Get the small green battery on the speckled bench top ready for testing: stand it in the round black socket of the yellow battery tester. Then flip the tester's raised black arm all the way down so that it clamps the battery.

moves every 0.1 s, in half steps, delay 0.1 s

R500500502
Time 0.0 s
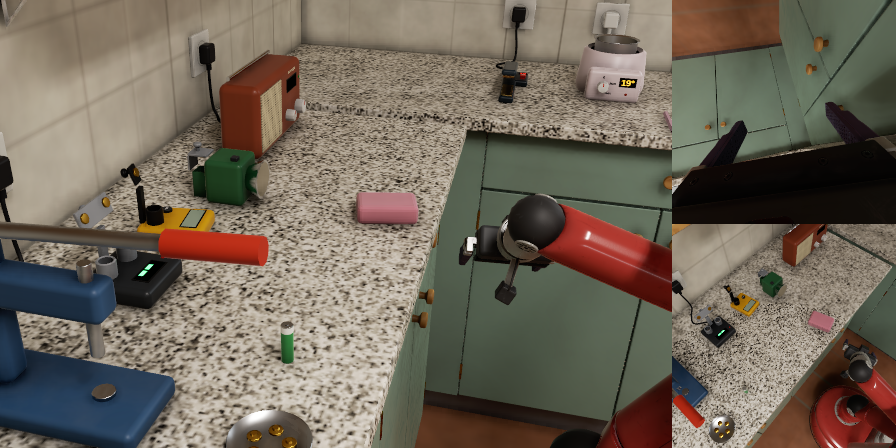C526 R566647519501568573400495505110e643641453

R500496502
R500484502e500484500
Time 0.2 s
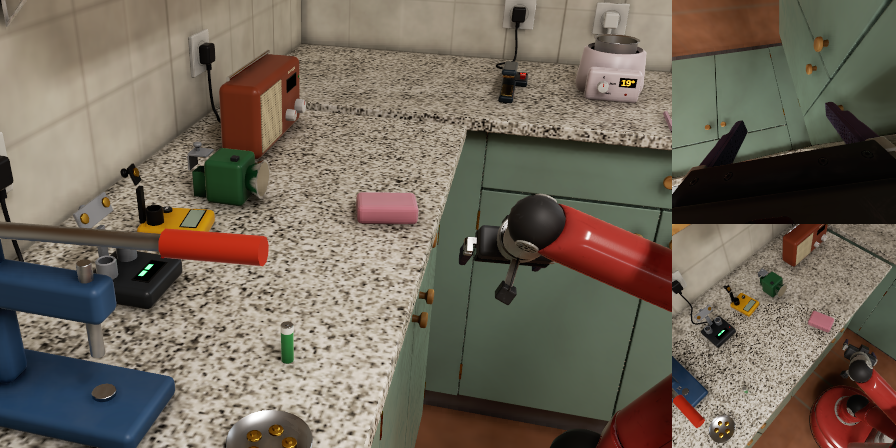C526 R566647519501568573400495505110e643641453

R498468502e500466500
R498456502e498456500
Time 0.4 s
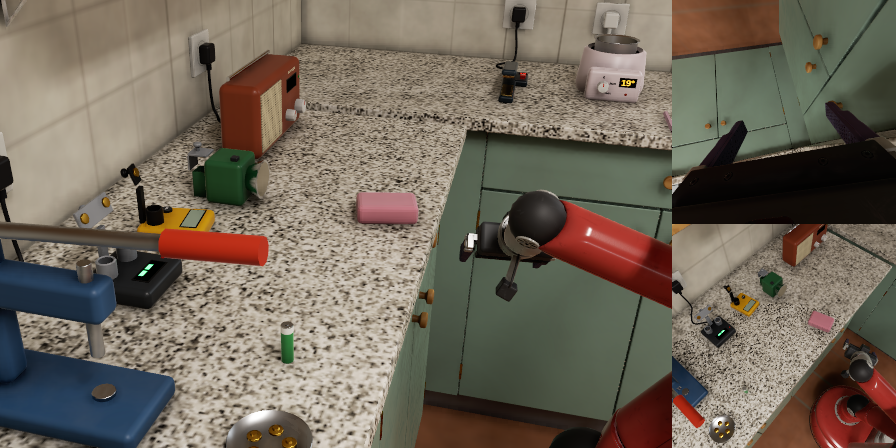C526 R566645519501568573400495505110e643640453

R498448502e496456502
R500450502e498458502
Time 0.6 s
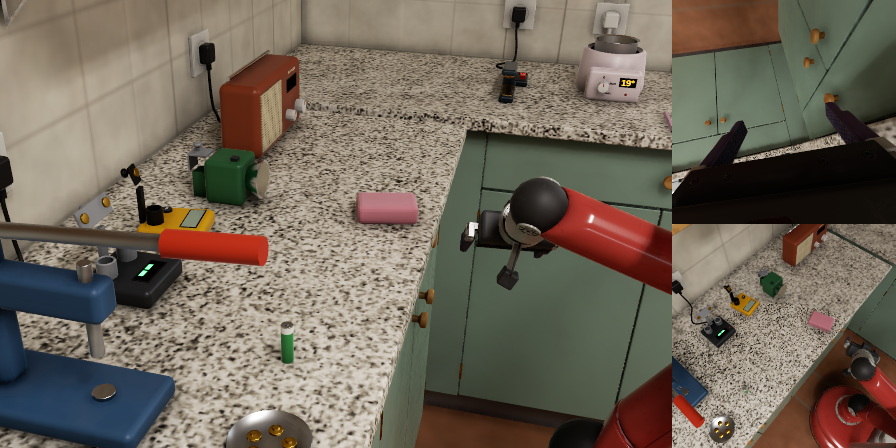C526 R566640519501568573400495505110e643635453

R500458502e500458500
R500462502e500458500
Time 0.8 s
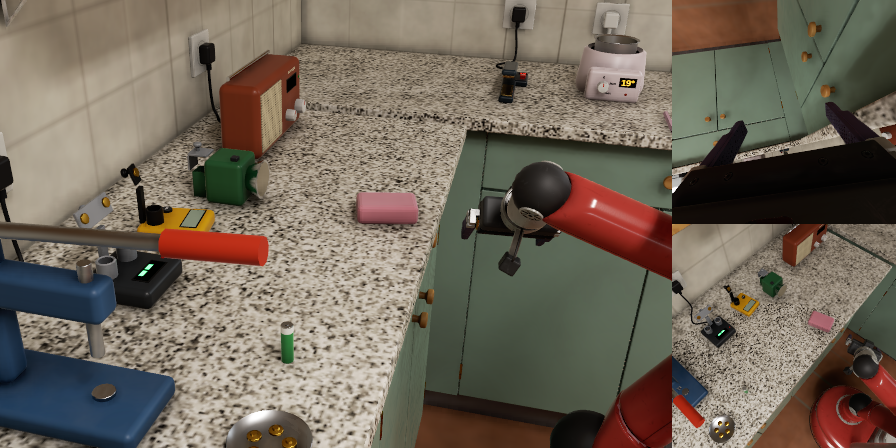C526 R566633519501568573400495505110e642628453

R500460502e500458500
R500460502e500458500
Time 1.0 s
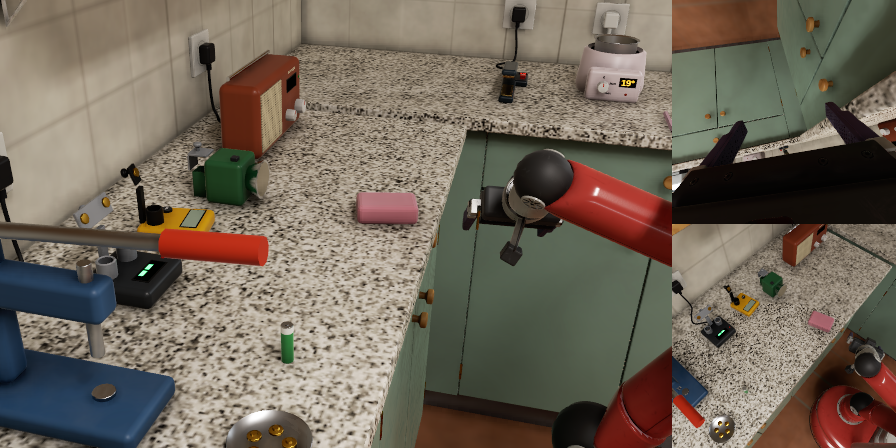C526 R566630519501568573400495505110e642626453

R500460502e500458500
R498468502e502460498
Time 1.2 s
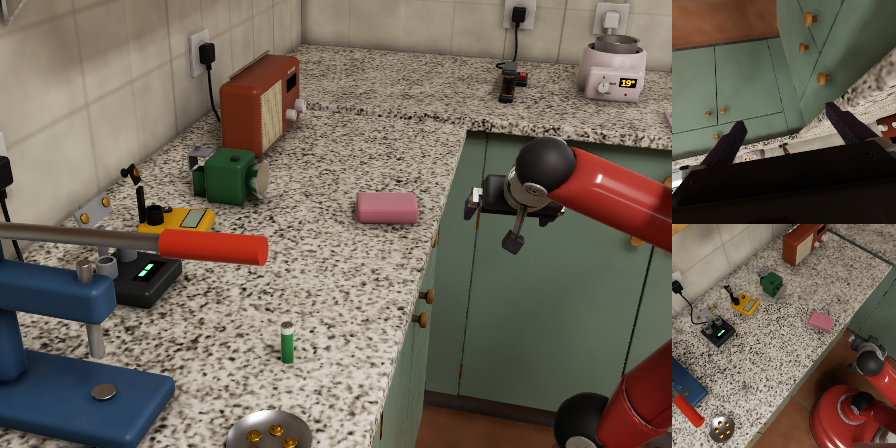C526 R566626519501568573400495505110e642621453

R498480504e502470498
hold
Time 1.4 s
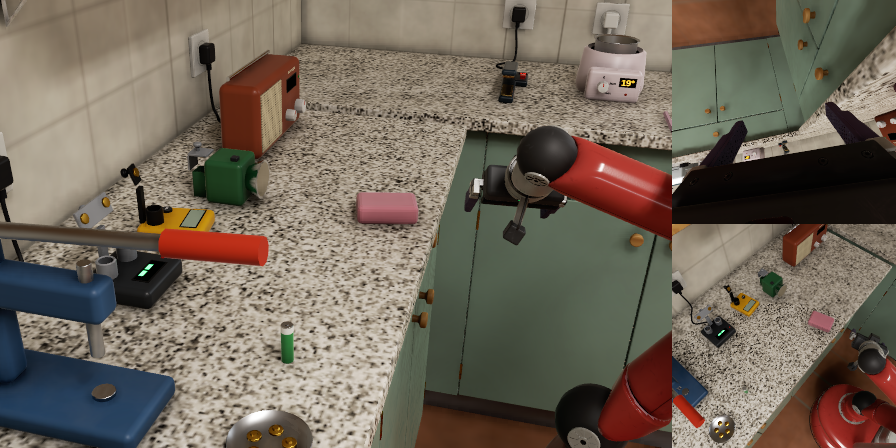C526 R566622519501568573400495505110e643615453

hold
hold
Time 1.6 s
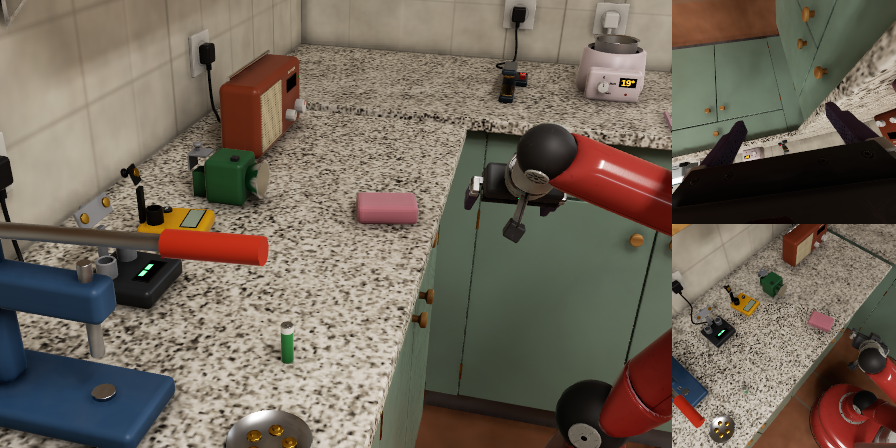C526 R566622519501568573400495505110e643615453

hold
R500500502
R491494491497502506495
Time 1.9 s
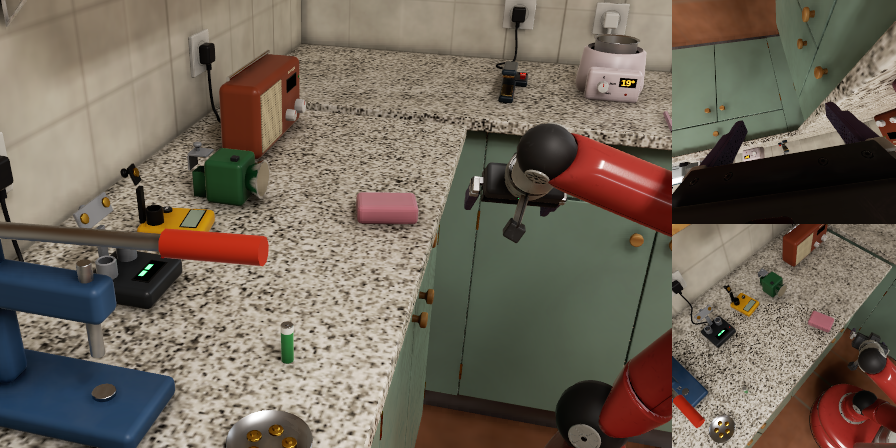C526 R566622519501568573400495505110e643615453

R477486473492504519500
R459474453486506533492
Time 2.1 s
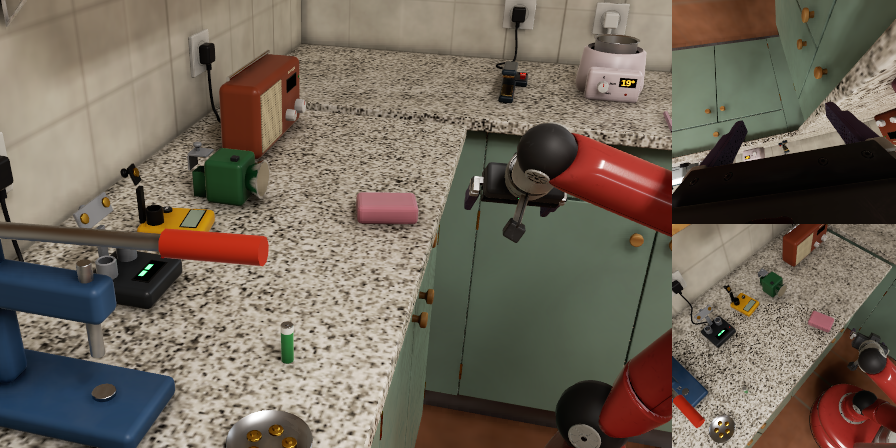C526 R565622518500568573400494506105e643615453

R444464431479508544500
R431460417474512551491
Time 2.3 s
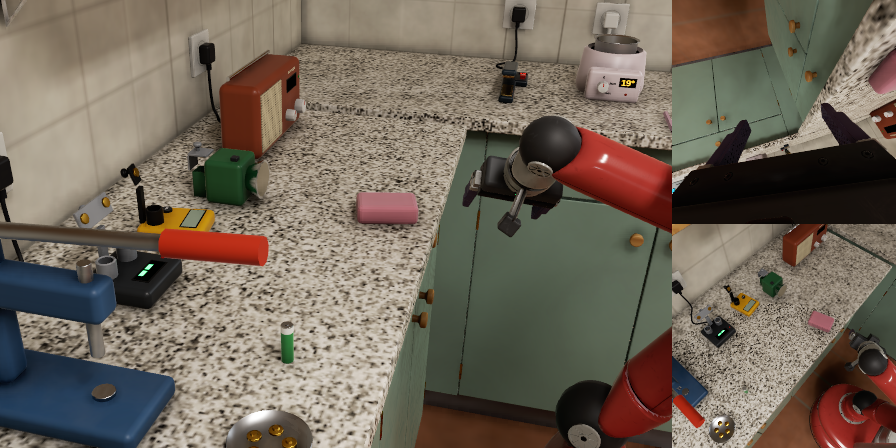C526 R561619513493571570402482509097e642615453

R426460410469514553500e477486507
R423466408465514552492e478486515
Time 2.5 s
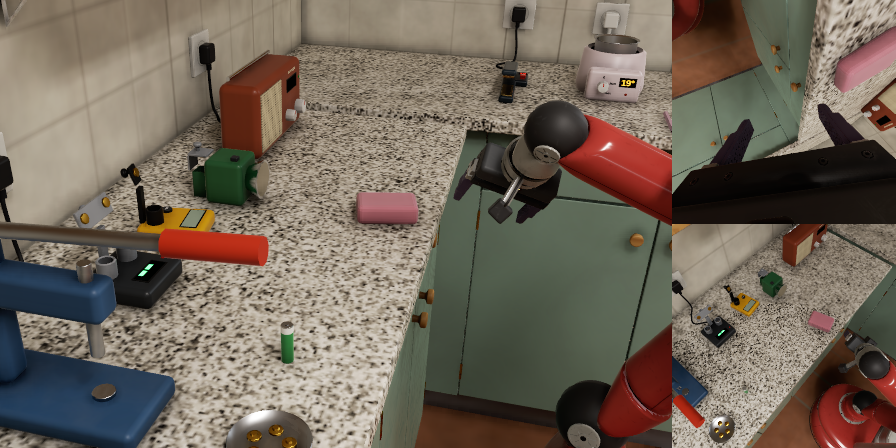C526 R552614502480576562409461518088e638613453

R423472404462514550500e480486518
R423478402460514548491e480488512
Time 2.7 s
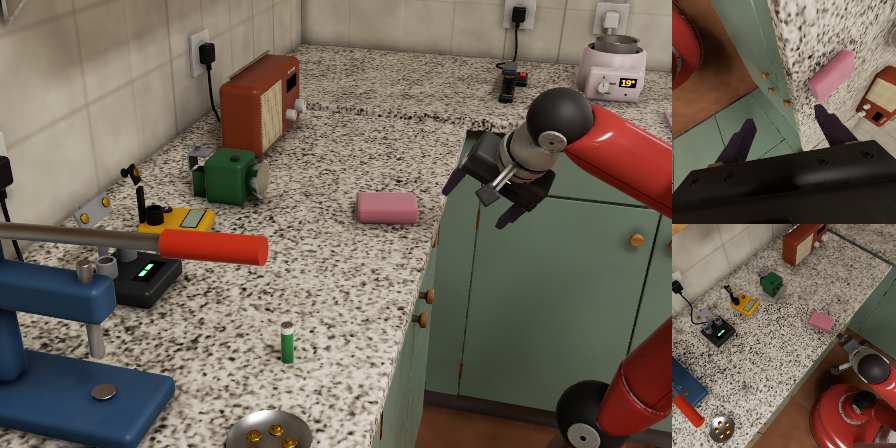C526 R546611494471578556417451525080e637612454

R421484402456514547500e482490512
R422492400454514545491e485490522
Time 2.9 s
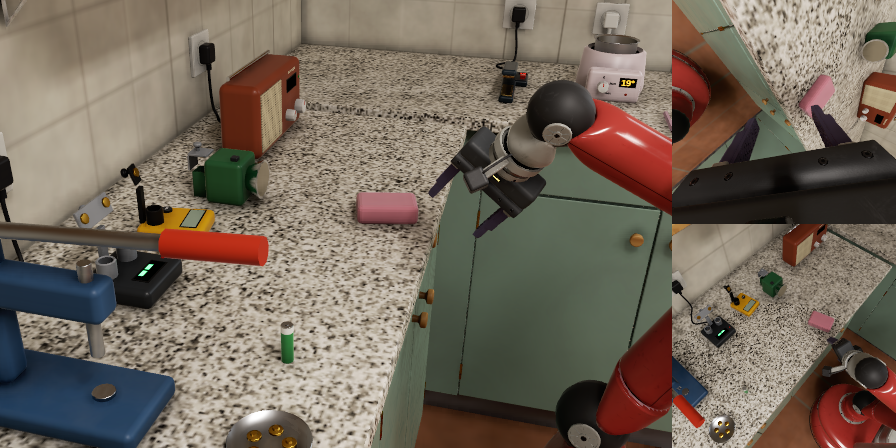C526 R538609484460579546428441537071e634610455

R423496400451514540500e485490520
R423498400449514538491
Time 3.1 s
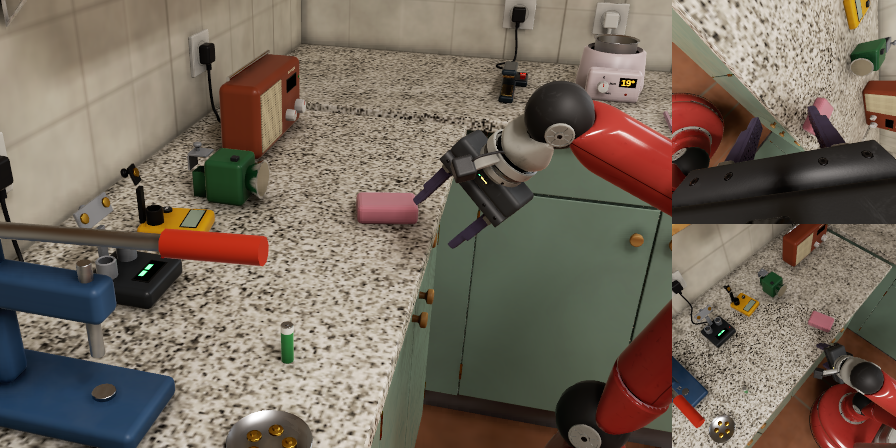C526 R528608470447578534444438554062e632609458

R422500398447512536500
R424500398444512531493e479492506
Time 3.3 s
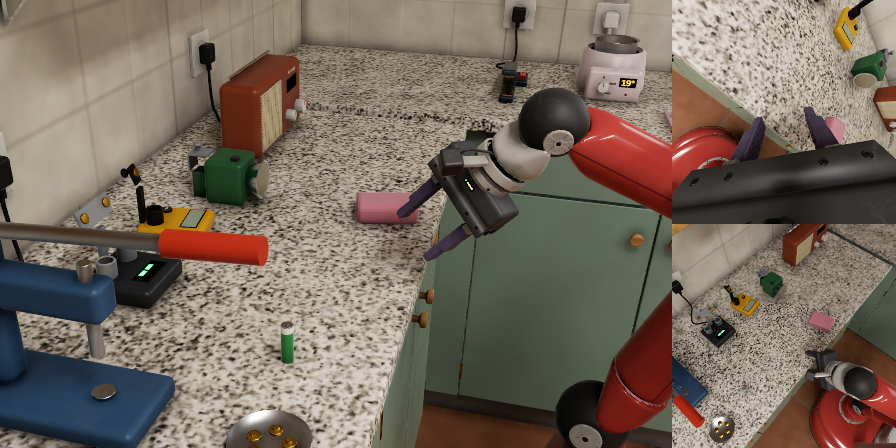C526 R522608462440576525453441565053e631608458

R426500398442510529500
R425498400440508527500
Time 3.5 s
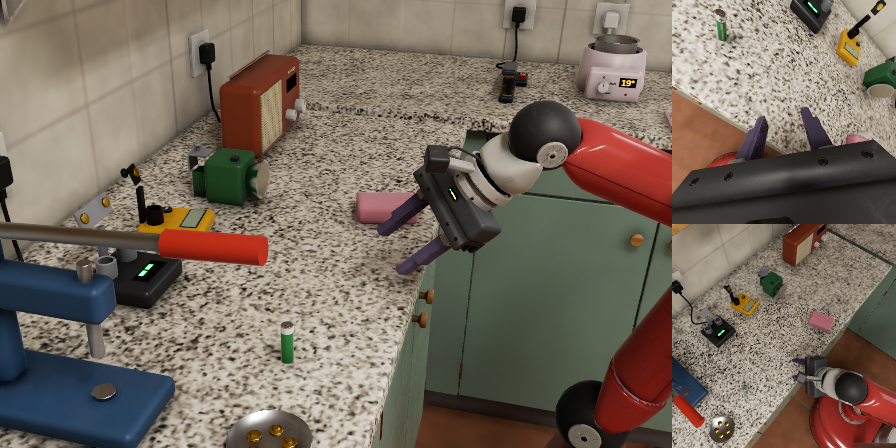C526 R514608451432572514463450578046e628608458

R426498398441508523500
R432498409445506520500
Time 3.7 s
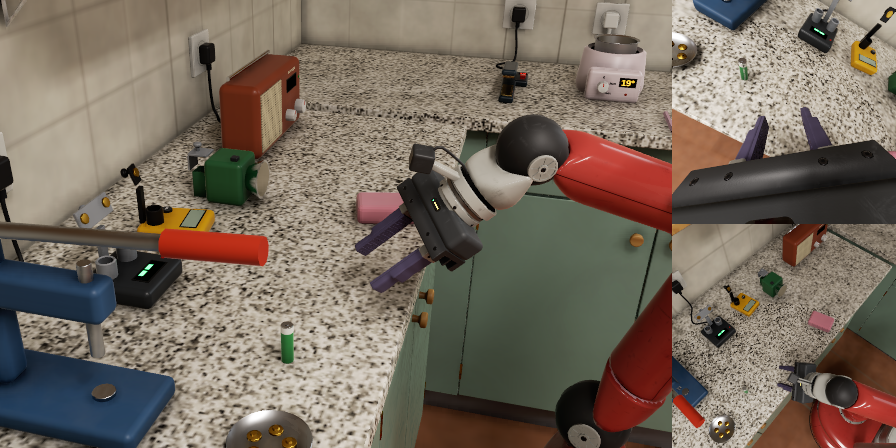C526 R506608440426567501470464588046e625607459

R445498425454504515500
R460498447465502510500
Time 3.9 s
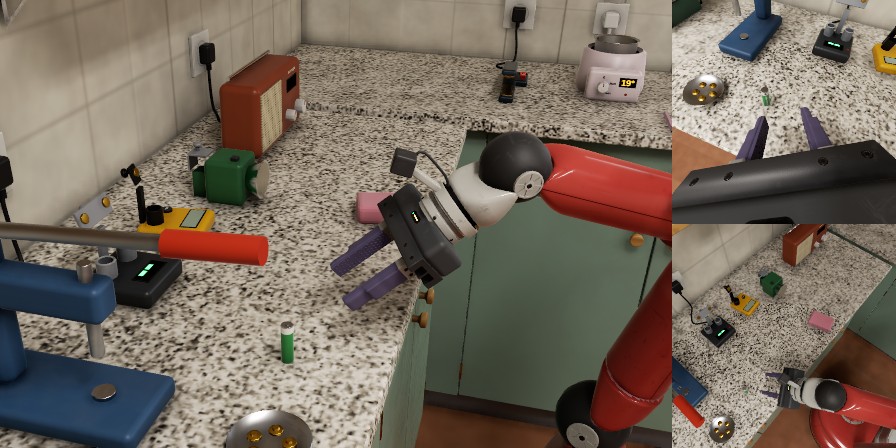C526 R498607430421561491475481595046e622606458

R474498467477500507500
R486498482485500504500
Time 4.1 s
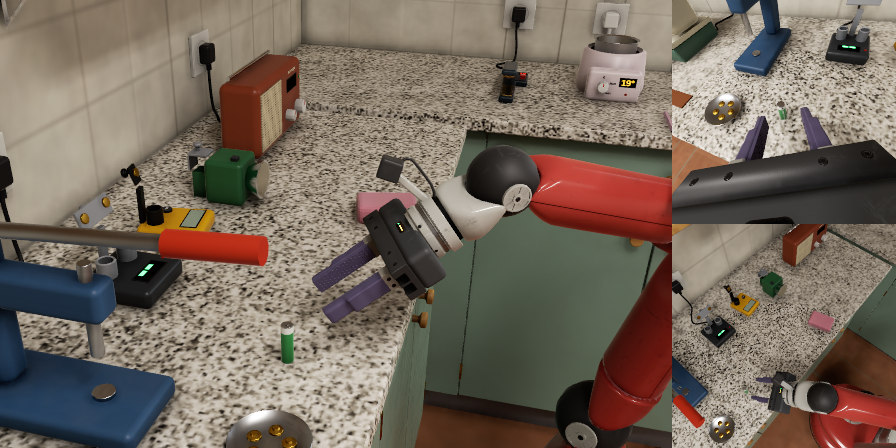C526 R493607423419556484476493597046e619605459

R493498489492500503500
hold
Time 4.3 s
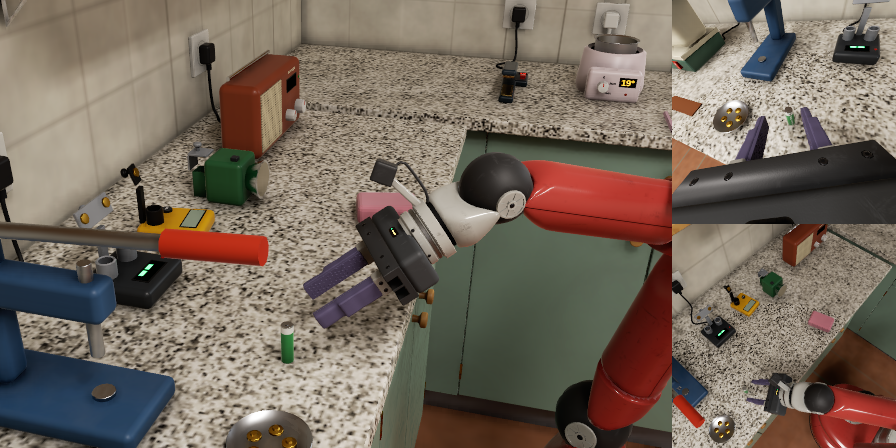C526 R492607421418554481476499597046e618605459

hold
hold
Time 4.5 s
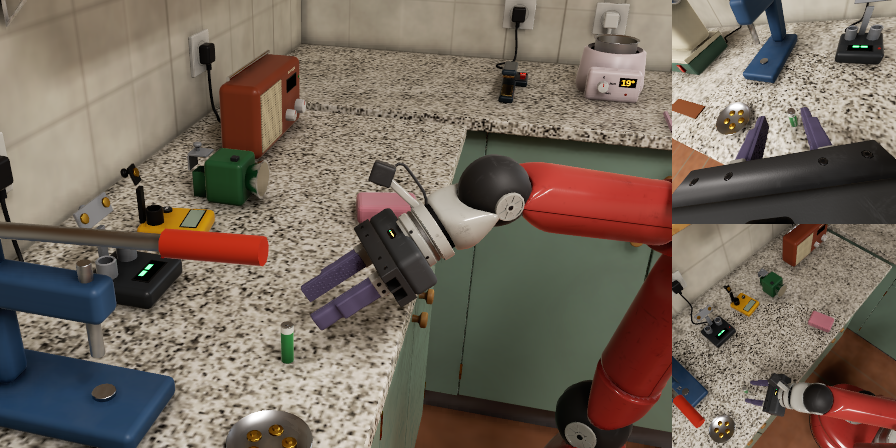C526 R491607420417553480477500597046e618605459

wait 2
R502498504
hold
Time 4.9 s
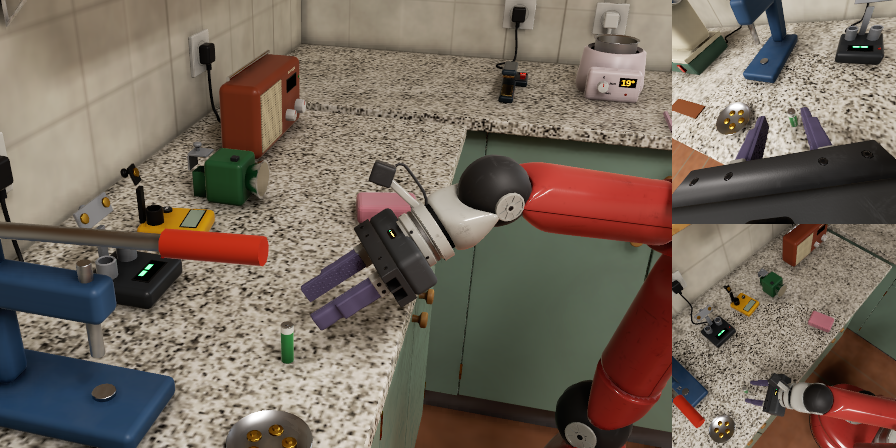C526 R491607420417553480476500597046e618605459

hold
hold
R491516507500500498493
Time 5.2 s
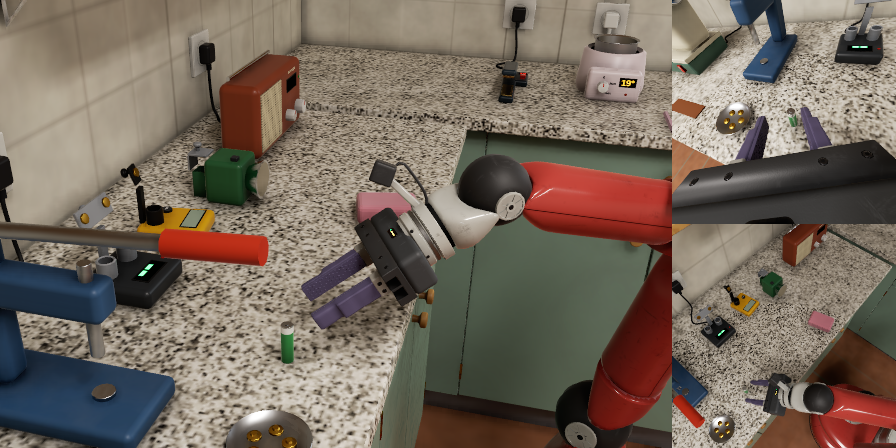C526 R491607420417553480476500597046e618605459

R483534510500500496488
R477540509501500494500
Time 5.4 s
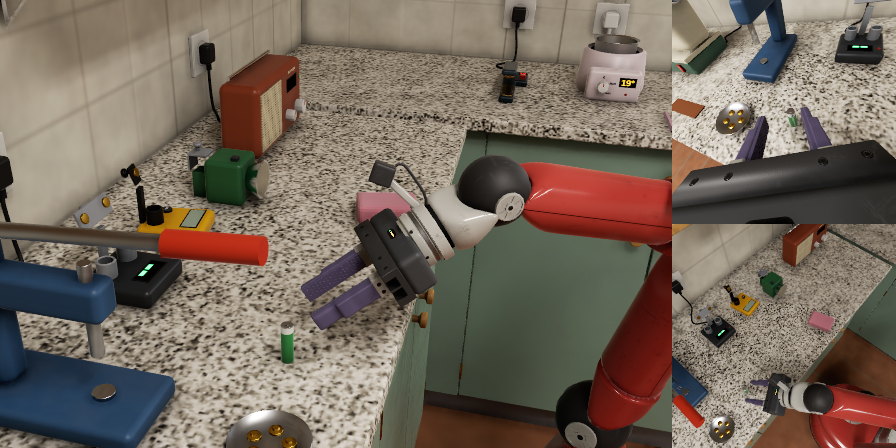C526 R490609421418554480476500597036e617605460

R475534503500500496496
R478526501
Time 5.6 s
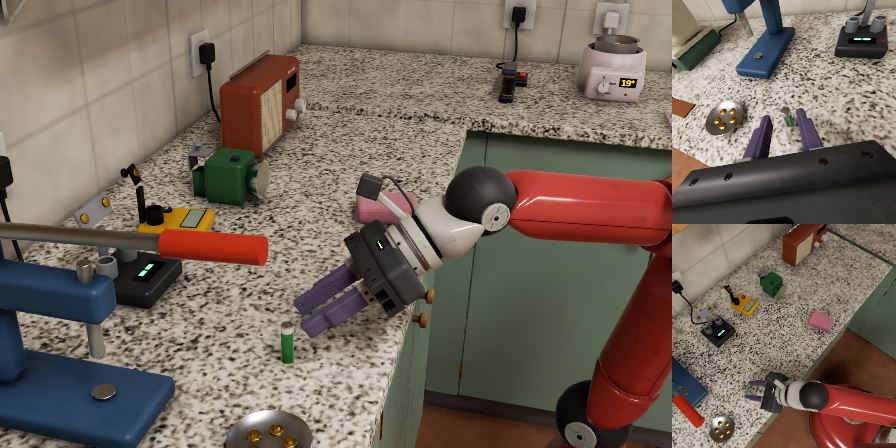C526 R488613422419555480476500597034e616604460

R480520500
hold
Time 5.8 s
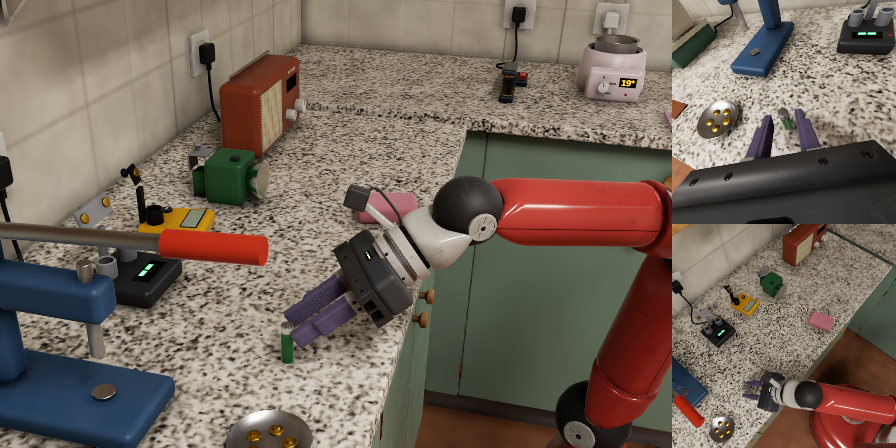C526 R486616422419556481477500597030e613604461

R498502502
R502498502
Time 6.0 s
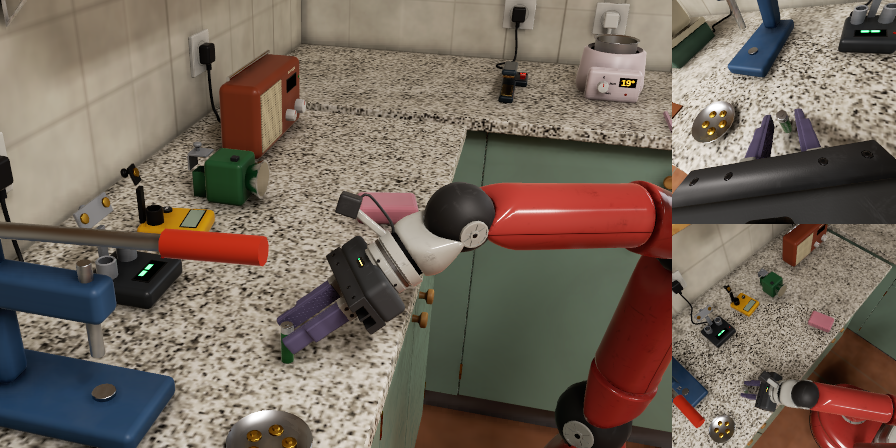C526 R484617421419556481477500597030e612604461

R502498502500500500470
hold
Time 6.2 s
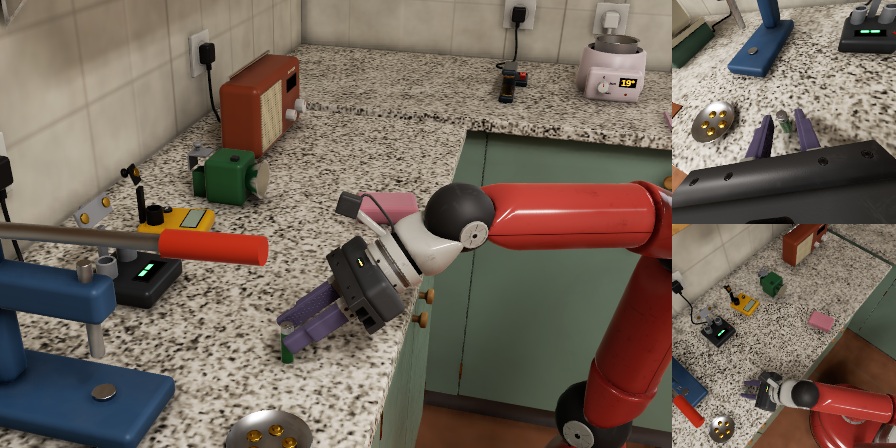C526 R484617421419556481476500597030e612604461

hold
hold
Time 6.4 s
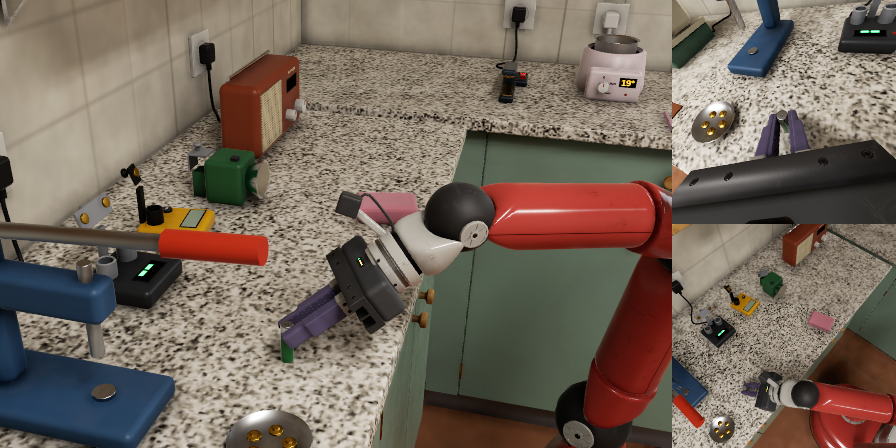C526 R484617421419556481477500597013e612604461

hold
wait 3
R497478510
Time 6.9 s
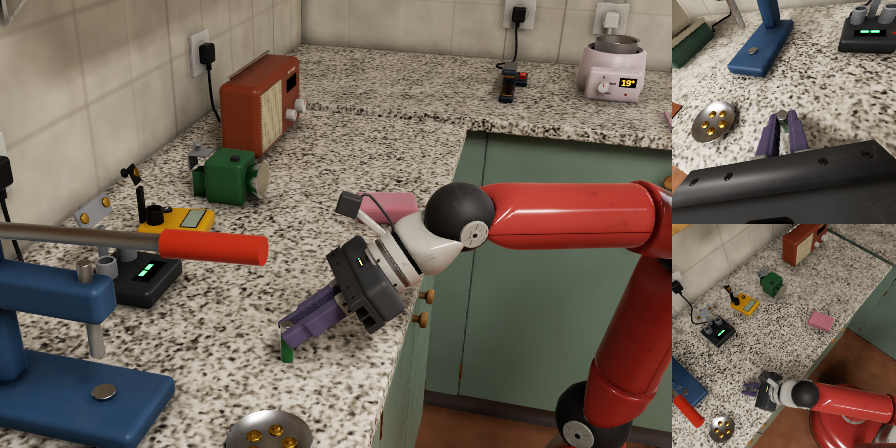C526 R484617421419556481477500597013e612604461

R489456521500502500500
R475444543500506500500e464496512
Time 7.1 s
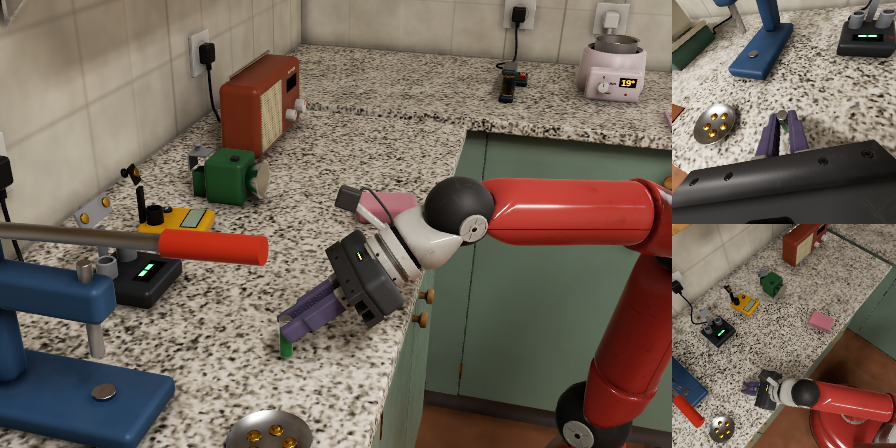C526 R483613423419556481477500597013e610603462

R460442566500510500500
R449452585500512500500
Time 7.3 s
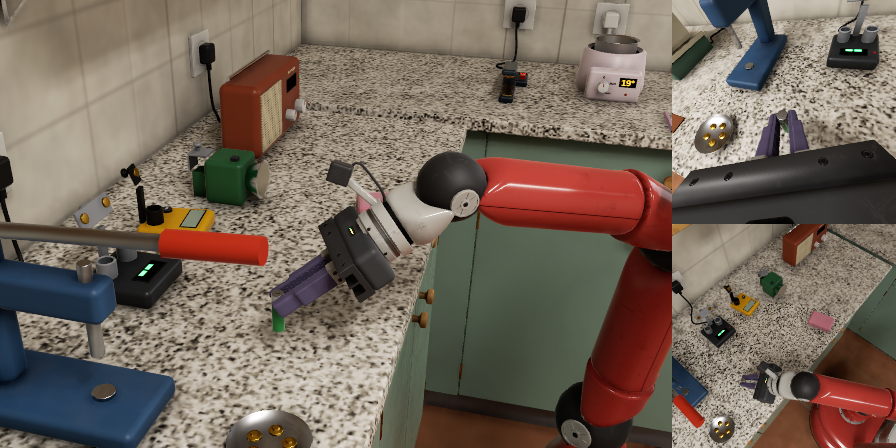C526 R480608427419556483479499598013e608603463

R446468594498512500500
R444484596500510502500
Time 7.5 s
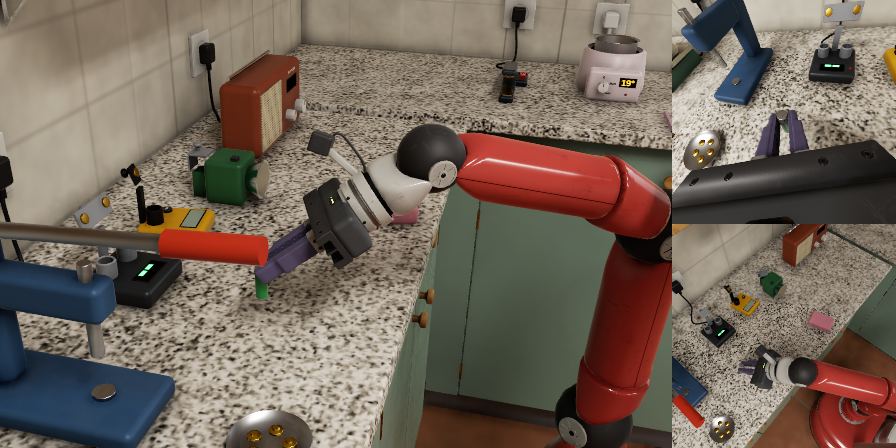C526 R473603440418556487485500599013e599602470

R444492598500510502500
R444498598500512500500
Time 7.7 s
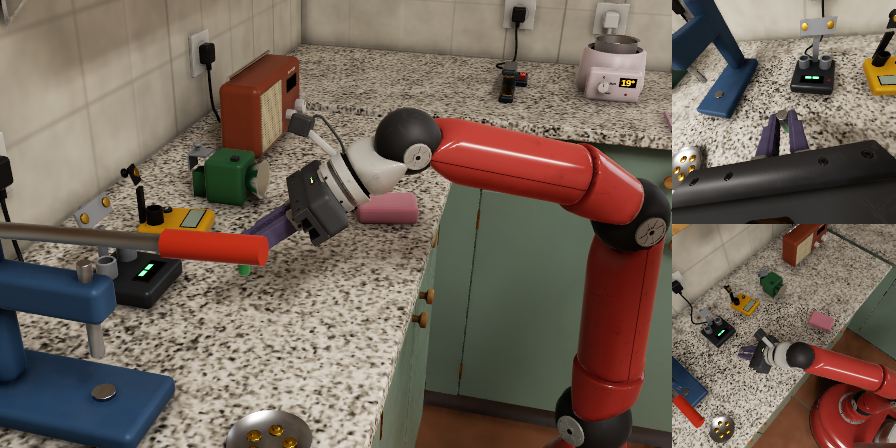C526 R467602450418556490488500599013e593602477

R444498598500512500500
R442498596500512502500
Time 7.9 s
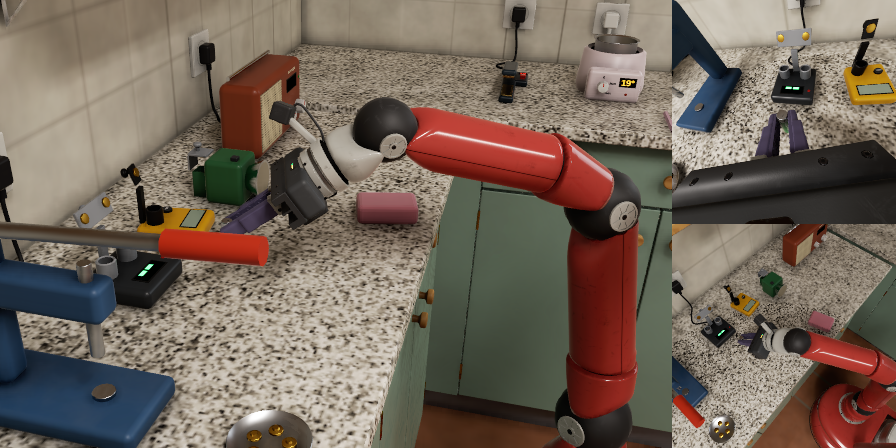C526 R462602458418556493492500600013e590602482

R444496594500512502500
R446496596500512500500
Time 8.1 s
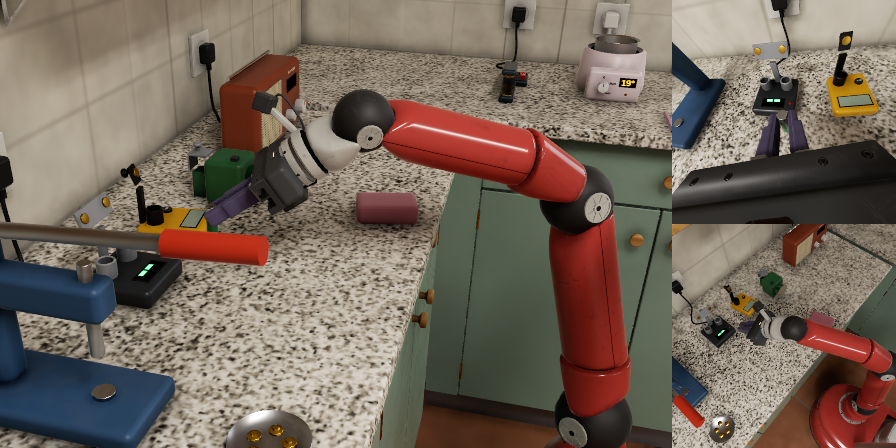C526 R454602471417556498497500600013e580605491

R444496596500512500500
R441498590500512502500
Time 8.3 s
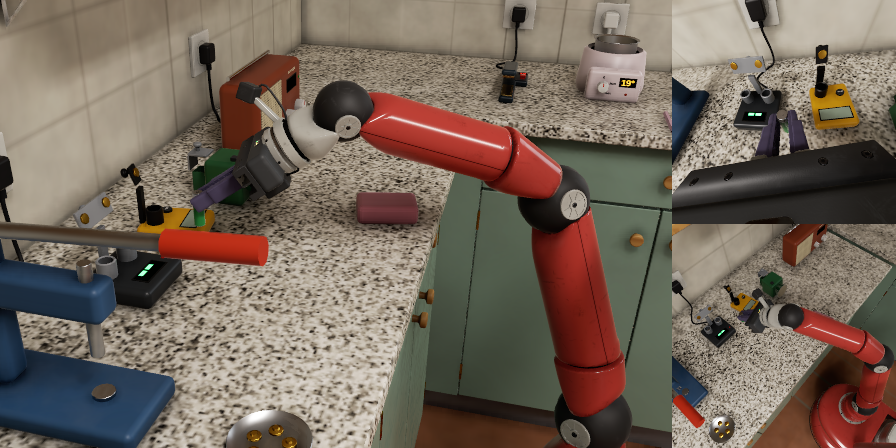C526 R449602479417556500501500600013e577606494

R440500579500510502500
R444500560502508502500
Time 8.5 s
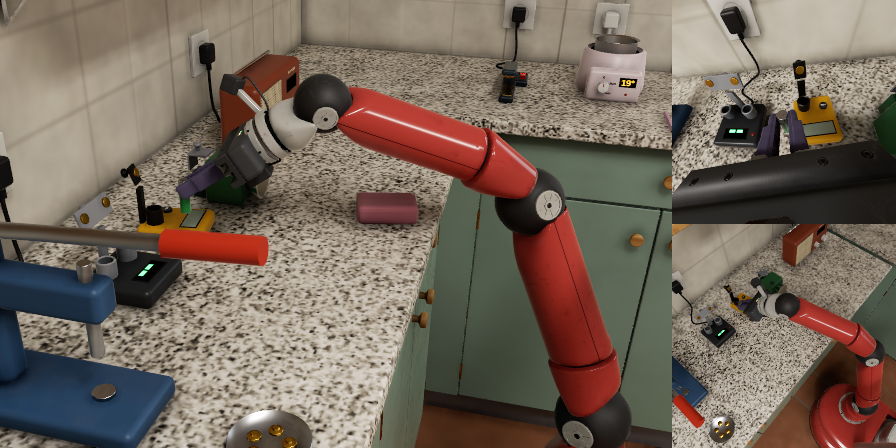C526 R443602488417556504505500600013e570609497

R451500542502508500500
R463498522
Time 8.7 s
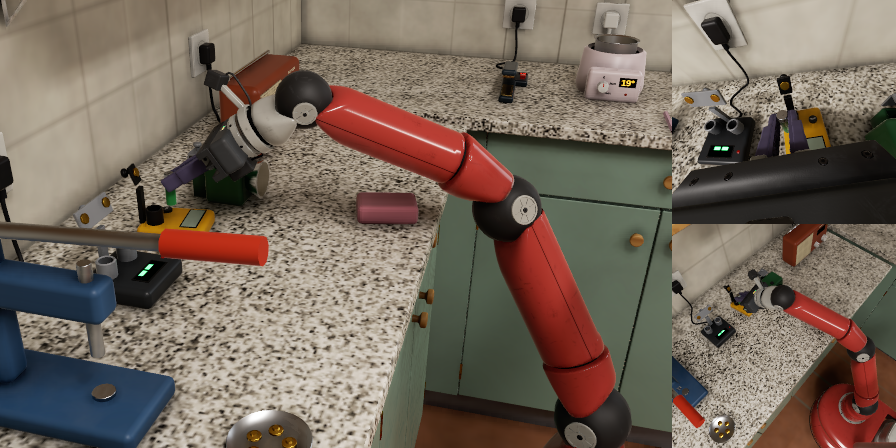C526 R436603494417556506507500600013e562613499

R476500511500504502500
R487498505
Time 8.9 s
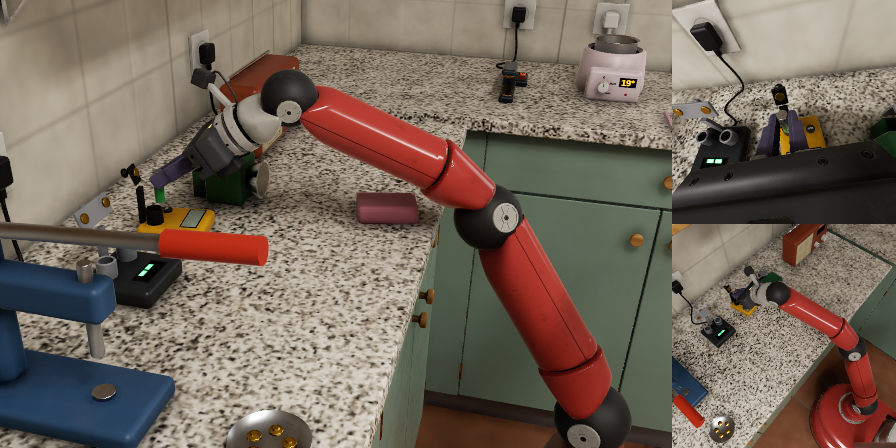C526 R432603496418556508509500600013e554617498

R496498503
hold
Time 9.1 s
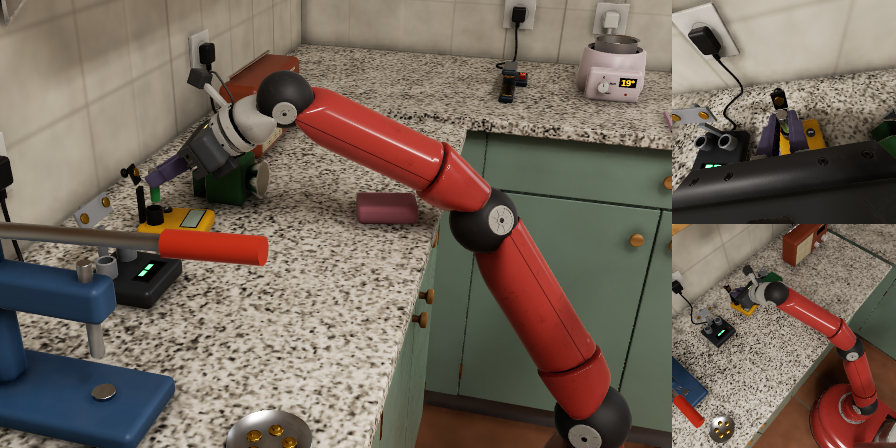C526 R431603496417555508510500600013e554617498

R502498502
hold
hold
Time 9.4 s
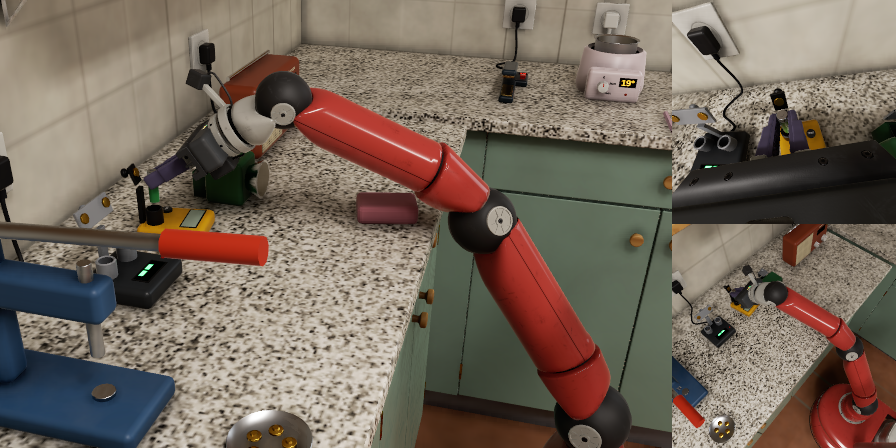C526 R431603496417555508510500600013e553617498

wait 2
R504498500
R504496500
R504496500
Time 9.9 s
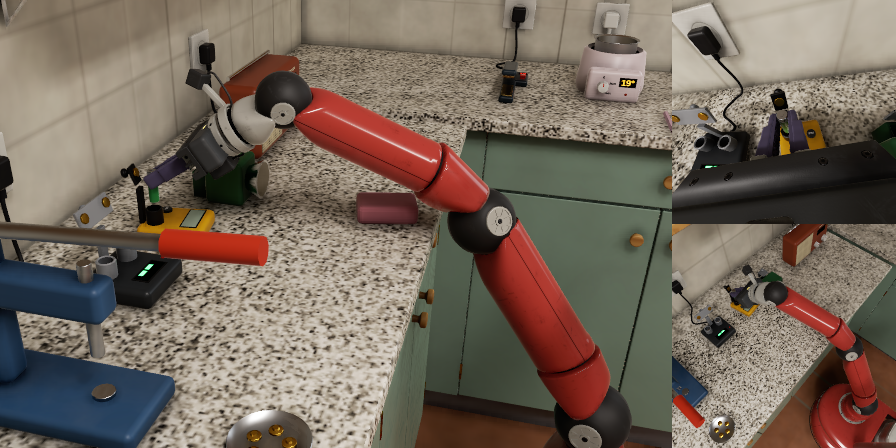C526 R431603496417556508510500600013e553617498

hold
hold
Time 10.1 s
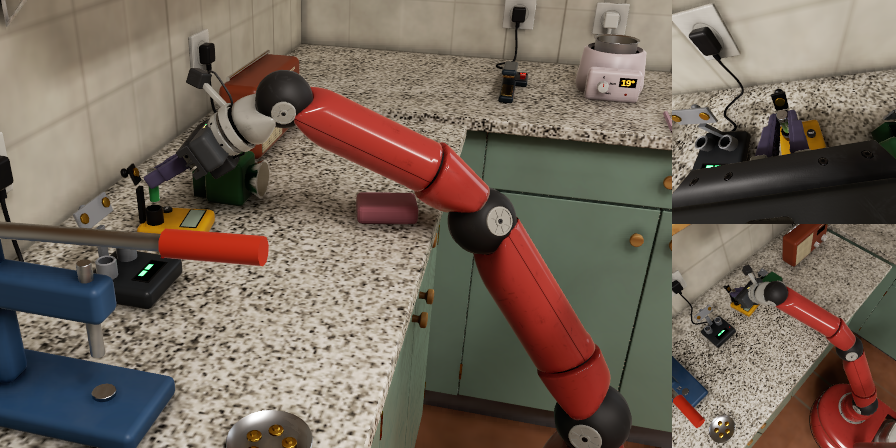C526 R431603496417556508510500600013e553617498

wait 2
R502500500
R502504500
R502508500
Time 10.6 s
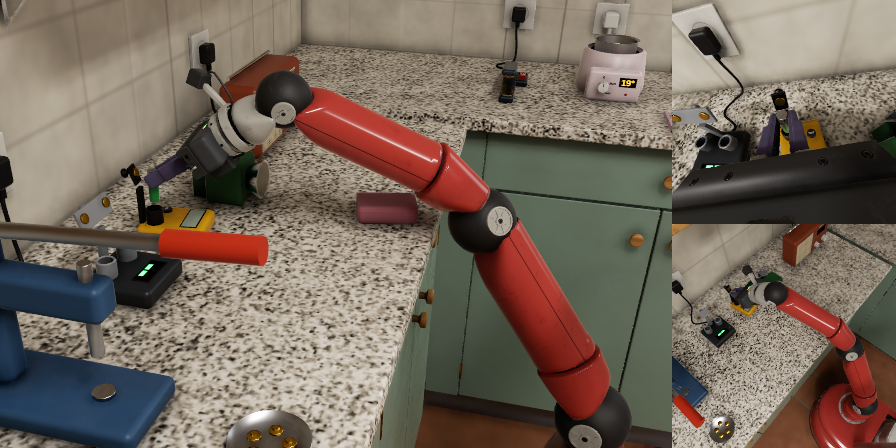C526 R431603496417556508510500600013e553617498

R502508500
R502508500
